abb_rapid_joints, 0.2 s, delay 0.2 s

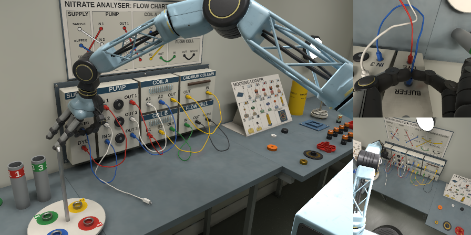R joints -5 57 26 66 -38 48 -48, 950 266 189, 31 -1 -95, 4 100 0, 0, tips 0 -14 157, 30 115 165, 0 8 159, -30 115 165. Torso joints 521. Base. Camera 14 701 652, 67 -65 -37, -69 -73 3
MoveAbsJ [-5.2,57.4,26.0,66.2,-38.4,47.6,-47.7], vmax, fine, tool0;
g_MoveTo 0.0;
Set_thumb [0.0,-14.1,157.4];
Set_index [30.3,115.4,164.9];
Set_middle [0.0,8.3,159.1];
Set_ring [-30.3,115.3,164.5];
Set_torso [520.7];
Set_base [0.0,0.0,0.0];

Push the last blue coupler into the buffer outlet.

MoveAbsJ [-5.3,59.4,26.3,61.9,-38.1,49.2,-49.7], vmax, fine, tool0;
g_MoveTo 0.1;
Set_thumb [0.0,-8.2,154.5];
Set_index [30.3,118.9,161.8];
Set_middle [0.0,-1.8,154.1];
Set_ring [-30.3,114.3,165.5];
Set_base [0.1,0.0,0.0];
